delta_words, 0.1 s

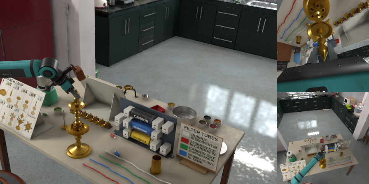R -289 798 1463, 52 80 28, -47 0 88, 31. Base. Camera 1173, 2 46 89, 100 -5 0

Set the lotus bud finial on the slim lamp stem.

R left 1 down 4 near 1 close 10 B500500500
